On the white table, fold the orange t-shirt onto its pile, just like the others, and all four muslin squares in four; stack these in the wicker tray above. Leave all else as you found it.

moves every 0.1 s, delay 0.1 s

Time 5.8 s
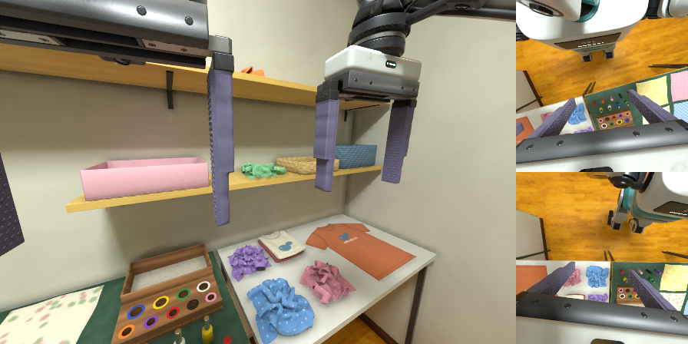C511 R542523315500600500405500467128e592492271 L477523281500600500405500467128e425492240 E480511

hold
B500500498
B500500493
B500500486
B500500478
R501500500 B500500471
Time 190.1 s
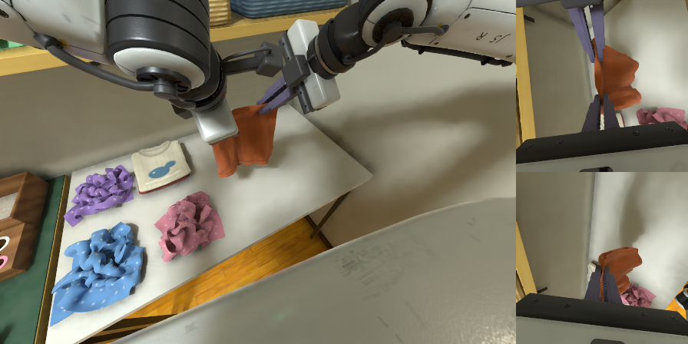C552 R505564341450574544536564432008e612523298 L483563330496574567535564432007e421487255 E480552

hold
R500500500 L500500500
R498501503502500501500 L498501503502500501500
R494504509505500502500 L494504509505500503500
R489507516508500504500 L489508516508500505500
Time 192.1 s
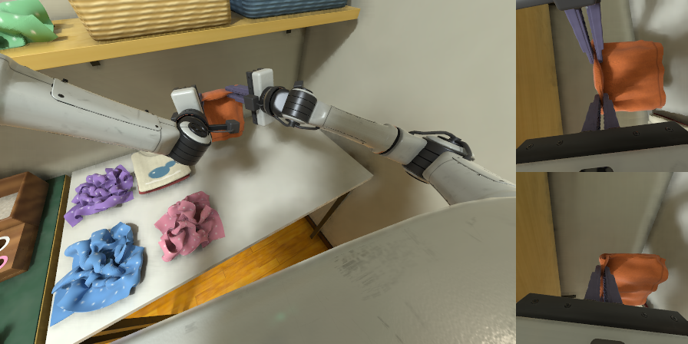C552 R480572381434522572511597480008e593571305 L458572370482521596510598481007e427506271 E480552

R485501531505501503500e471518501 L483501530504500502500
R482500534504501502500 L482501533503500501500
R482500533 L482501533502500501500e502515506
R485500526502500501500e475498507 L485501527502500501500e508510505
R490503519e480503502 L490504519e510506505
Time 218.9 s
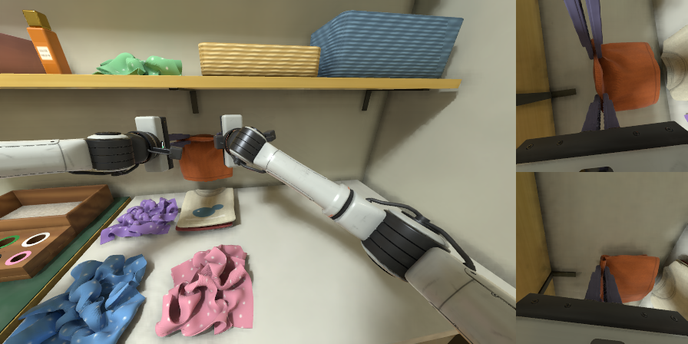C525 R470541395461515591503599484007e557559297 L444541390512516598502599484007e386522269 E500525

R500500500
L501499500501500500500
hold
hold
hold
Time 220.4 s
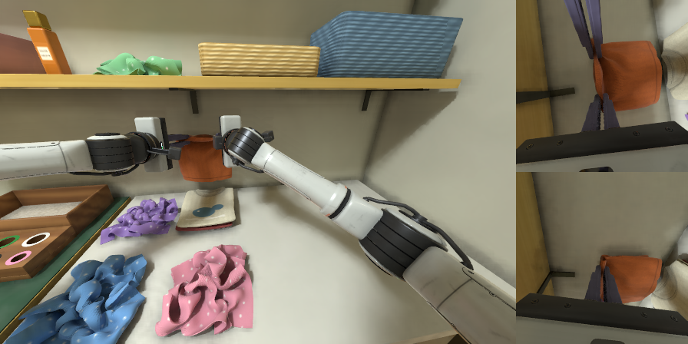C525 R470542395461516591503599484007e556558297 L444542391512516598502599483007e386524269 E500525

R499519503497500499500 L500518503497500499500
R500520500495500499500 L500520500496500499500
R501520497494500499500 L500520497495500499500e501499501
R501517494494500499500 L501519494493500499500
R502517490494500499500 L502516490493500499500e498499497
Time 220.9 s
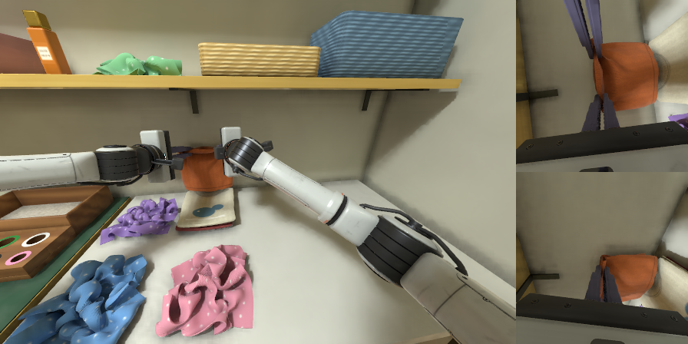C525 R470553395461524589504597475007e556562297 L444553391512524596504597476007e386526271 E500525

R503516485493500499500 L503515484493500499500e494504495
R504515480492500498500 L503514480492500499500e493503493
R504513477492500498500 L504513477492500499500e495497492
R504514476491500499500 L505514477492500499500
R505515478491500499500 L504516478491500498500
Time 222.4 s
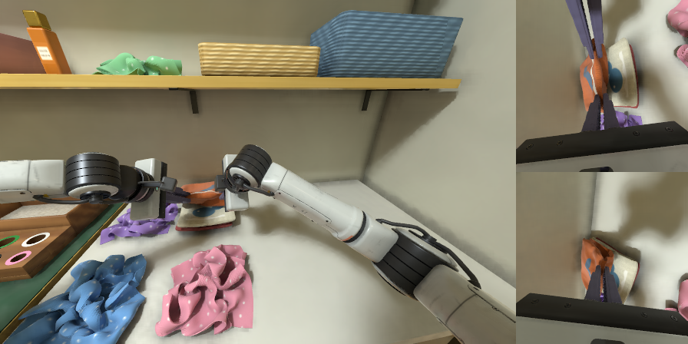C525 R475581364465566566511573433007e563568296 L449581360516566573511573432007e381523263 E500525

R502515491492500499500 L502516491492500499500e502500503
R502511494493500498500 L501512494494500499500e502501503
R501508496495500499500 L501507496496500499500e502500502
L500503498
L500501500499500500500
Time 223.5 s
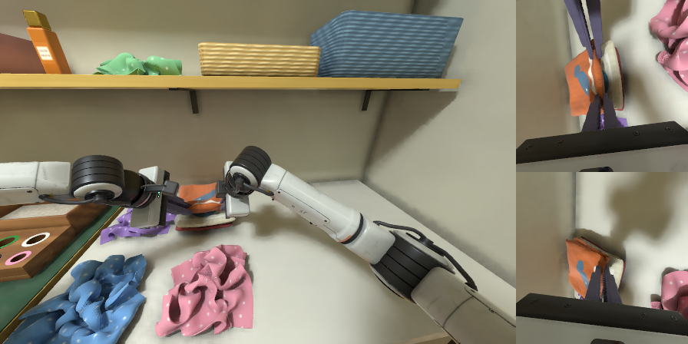C525 R476587360466574558512565425007e562569295 L450587356517573566512565425007e382523264 E500525

R501497495502500500500 L501497496502500500500
R501498495 L501498495
R501500495 L501499495501500501500
R502501495500500500500 L501501495
R502501494 L501502494
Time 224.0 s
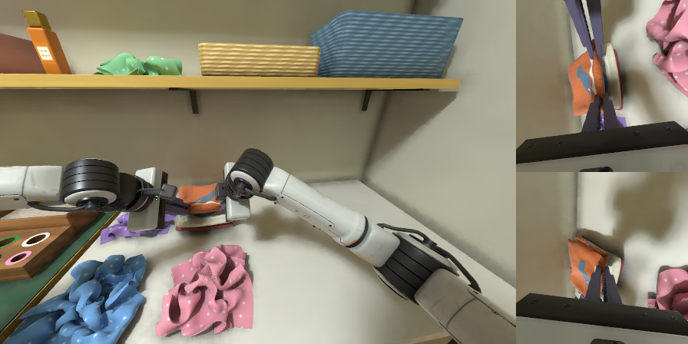C525 R477586358466572560512567426007e564570295 L450586353517571568512567427007e381524263 E500525

R501501495 L501501495
R501501497 L501501497
R501501499
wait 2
R499501499 L499501499
R498501498500500500505 L498501498500500500505
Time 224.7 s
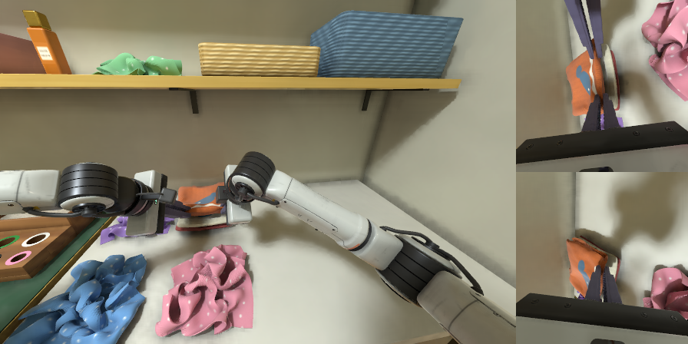C525 R477587356466572560512567426007e565571295 L451587352517571568512567427007e380524262 E500525

R498501498 L498501498
R499500498500500500515 L499500498500500500515
R500500498 L500500498
R500499498500500500510 L500500498500500500509
R500499498 L501499497
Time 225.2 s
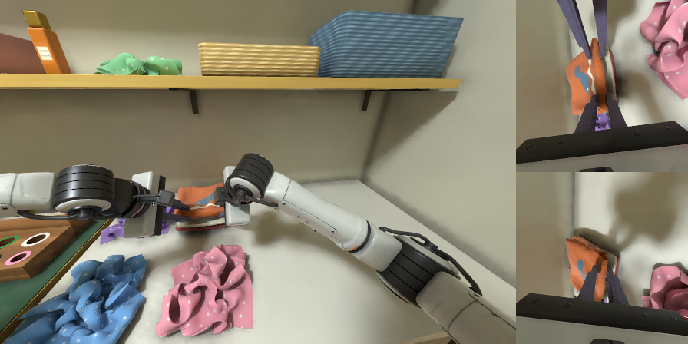C525 R477587355466572560512567427022e564571295 L450587351517571568512567427022e379525261 E500525

R500499497 L501499497
R500499497 L500499498
R501498498500500500510 L500498498500500500511
R501495494 L501495493
R502491488 L502491488
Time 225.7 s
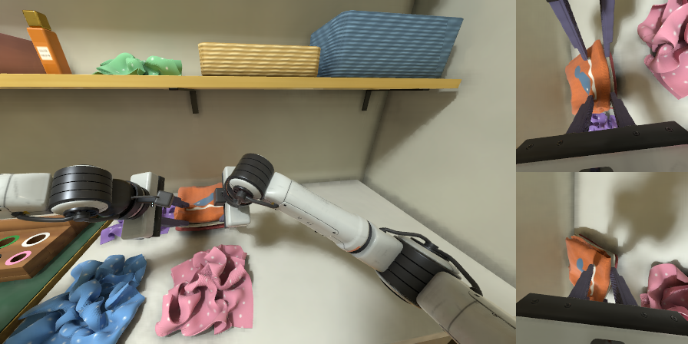C525 R477586353466572560512567427042e565571295 L450586349517571568512567427042e379524260 E500525

R502487483 L502487483499500500500
R504484480499500500500 L502484480498500500500
R507482479496500499500 L500482479497500499500
R510481481495500499500 L498482479495501499500e495494485
R514481482494501499500 L495481480494501499500
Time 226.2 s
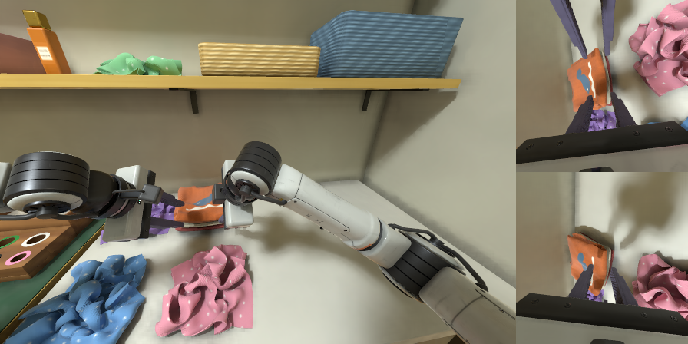C525 R479579344466574559512565425042e565568296 L451579340517573566512565425042e376523255 E500525

R518482483494501499500 L492482480494501499500
R518483483494501498500 L491483480494500499500
R518484483493501498500e506486502 L491484479493500499500
R519486482492501499500e511478502 L492486479492501499500
R519487481490501498500e518474501 L493488479490501499500
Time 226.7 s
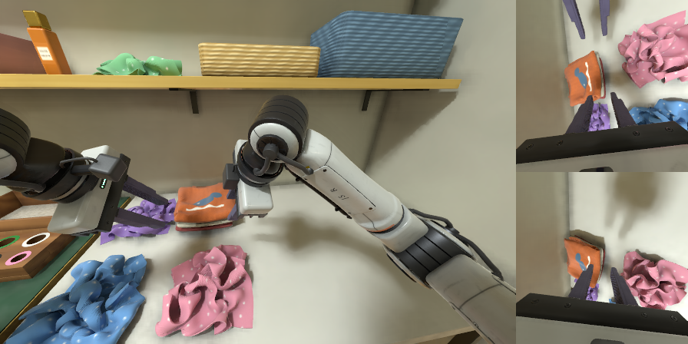C525 R488569334468580550512556418042e568562297 L447569328520579558512556418042e372523246 E500525

R520489480489501498500e519470500 L494488478489501499500
R520490481489501498500e520473498 L494490478489501499500e500497495
R516492485491500499500e515481497 L495492482491501499500
R510494489494500499500e509488498 L496494488494500499500
R505499494e504495499 L498499494
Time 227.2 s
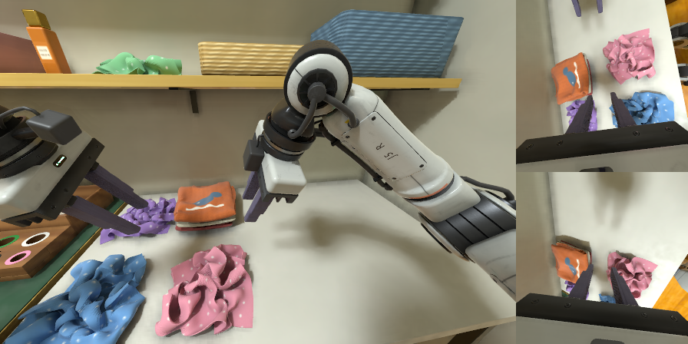C525 R498562324471589535512540409042e578548296 L443562317523588542511540409042e371522243 E500525

R502500498 L500500498499500500500
L500500500
hold
hold
hold
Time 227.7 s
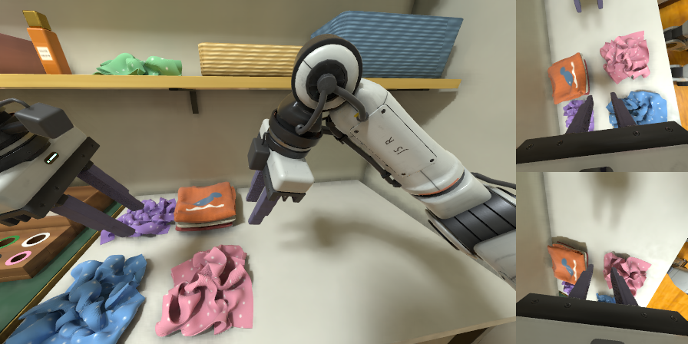C525 R499562322471590533512538408042e579546296 L443562315523589539512537408042e371523242 E500525

R499500497501496499500e503495499
R499500493502492498500e509488497
R499500490503488497500e511486496
R499501487504485496500e509487496
R498501487504484495500e509487496
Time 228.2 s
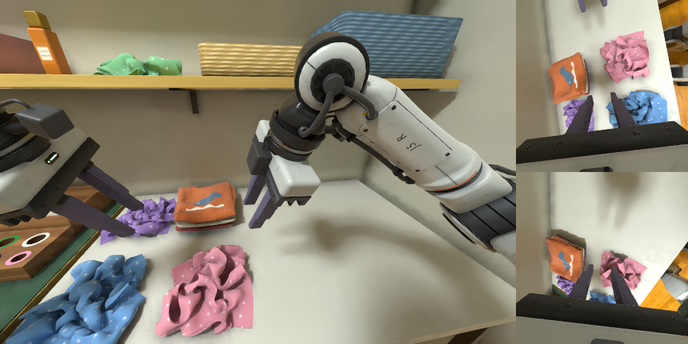C525 R499562319471590533526540412042e582542294 L442562315523589539512537408042e371522242 E500525

R498501487504483495500e507487496
R498502487504483495500e506492497
R499503488504484495500
R499503489504484495500
R498503489504484496500
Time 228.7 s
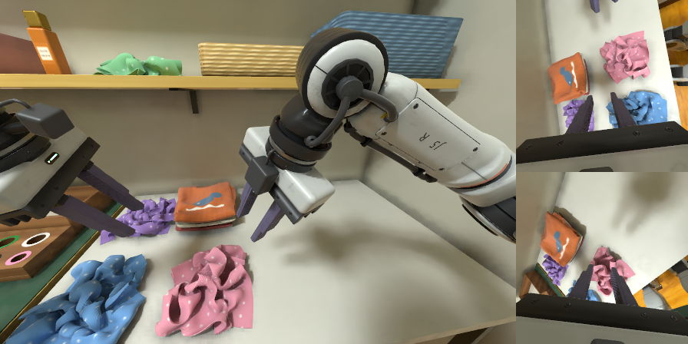C525 R498563312470590531553543427042e585537293 L442562315523589539512537408042e371523242 E500525

R498503489504484496500
R498504490504484495495
R498505491505484495500
R498505491505484495500
R499505492504484495505
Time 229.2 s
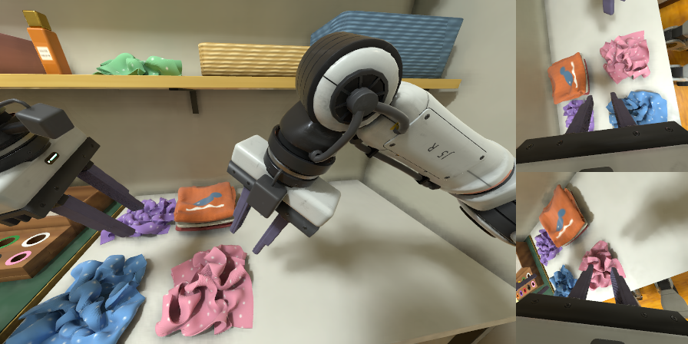C525 R497566306468590529578542454037e585538293 L442562315523589539512537408042e371523242 E500525

R499505492504483495500
R498506492504483496500
R498506492504484496500
R498506493504484495500
R498506493504484495500
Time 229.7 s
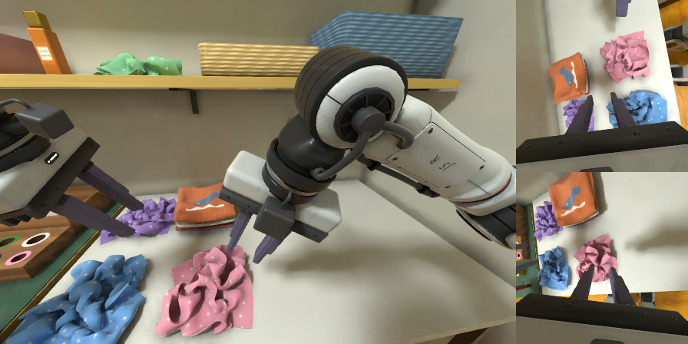C525 R496569302468591526592537485037e585540293 L442562315523589539512537408042e371523242 E500525

R498507494504484495500
R498508494504484495491
R498508495505484495500
R499508496505484496500
R499508496504484496500
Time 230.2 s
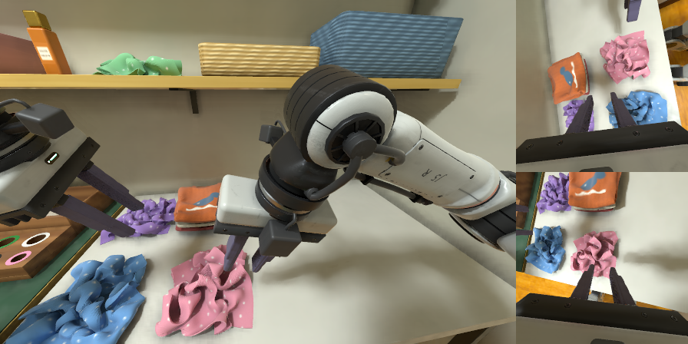C525 R495573299469592524595527518036e583541294 L443562315523589539512537408042e371523242 E500525

R498508496504484495500
R498509496504484495500
R498509497504484495500
R498509497505484496500
R498510497505484496500
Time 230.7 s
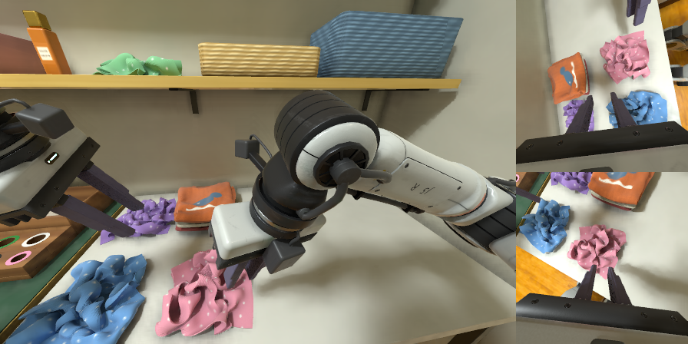C525 R494578297471593522586516548028e582543295 L442562315523589539512537408042e371523242 E500525

R499510498504484495500
R498510499504484495500
R498510499504484495500
R498511499504484496500
R498513499503489497500
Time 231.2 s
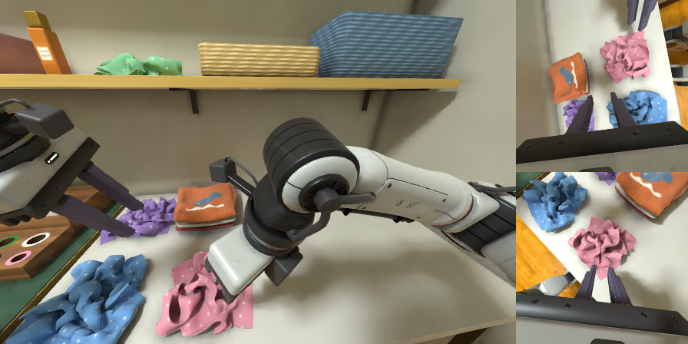C525 R493583296472594521570505571028e581546295 L442562315523589539512537408042e371523242 E500525

R498515500502494498500
R498518501
R498521502
R498518502500500500500
R499513501
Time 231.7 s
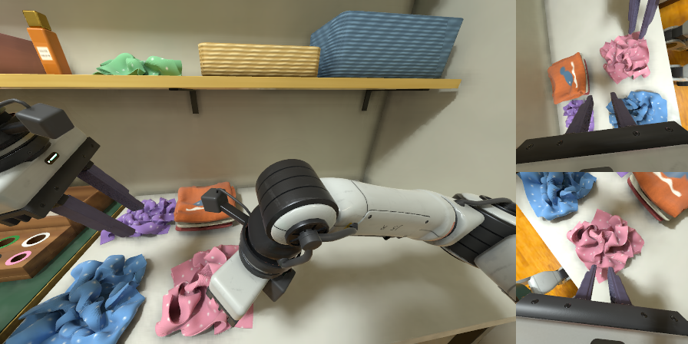C525 R492593296473594521561500579028e580551295 L442562315523589539512537408042e371523242 E500525

hold
R500502500
R500500500
hold
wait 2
R501504499
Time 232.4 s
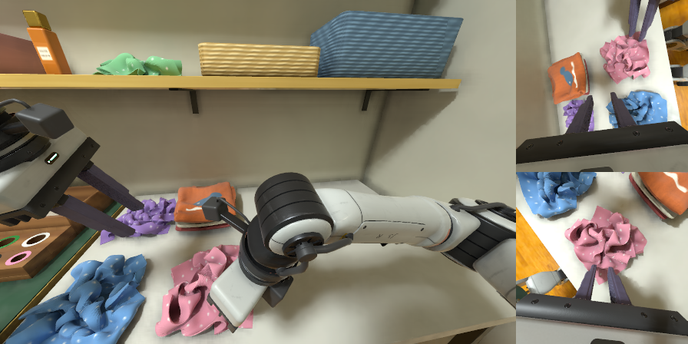C525 R491596296473594521561500579028e581553295 L442562315523589539512537408042e371523242 E500525

R502508497
R502511495
R502512495
R501510497
R500508499
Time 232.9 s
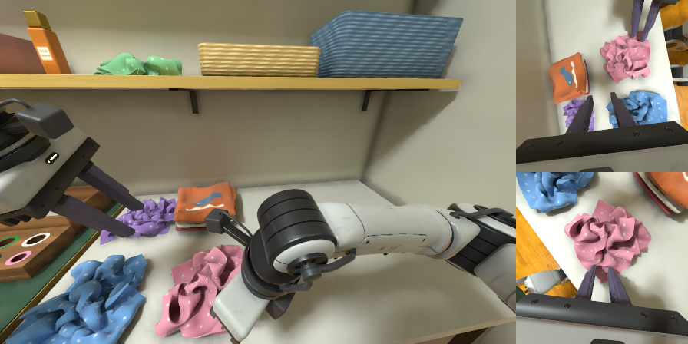C525 R492600294473594521561500579028e582555295 L442562315523589539512537408042e371523242 E500525

R500505500
R500503500
hold
hold
R501503500500500500491
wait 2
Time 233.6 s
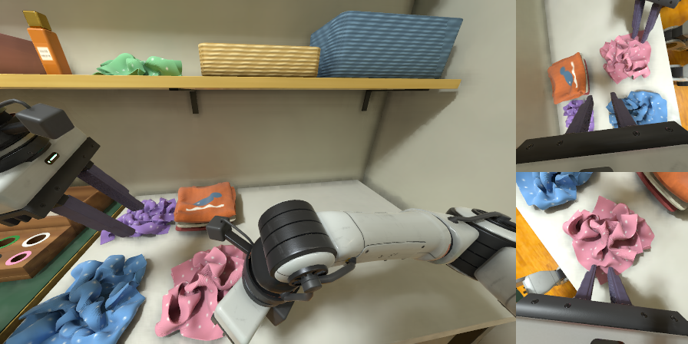C525 R492602294473594521561500579028e582556295 L442562315523589539512538408042e371523243 E500525

hold
R500503500
hold
R500503500499500499494
hold
R500503500500500500500
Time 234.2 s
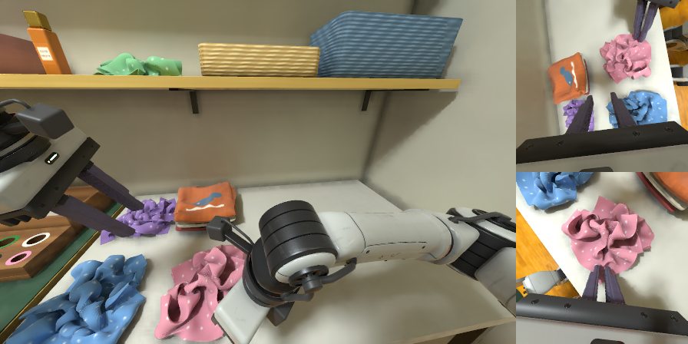C525 R492602294473594521561500579014e582556295 L442562315523589539512538408042e371523243 E500525

hold
R501503500500500500494
hold
R500503500499500499503
hold
